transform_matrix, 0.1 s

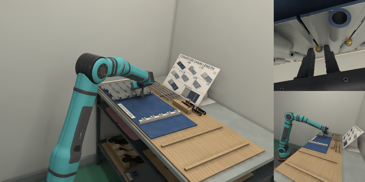R 478 731 51, -30 71 -63, -92 -39 0, 20. Camera 266 -774 705, 14 90 -40, 99 -13 7
matrix: 0.247 -0.922 -0.299 0.478 -0.585 -0.388 0.712 0.731 -0.773 -0.001 -0.635 0.051; gripper: 0.020

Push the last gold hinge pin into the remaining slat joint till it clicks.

matrix: 0.262 -0.922 -0.286 0.492 -0.622 -0.388 0.680 0.714 -0.738 0.000 -0.675 0.090
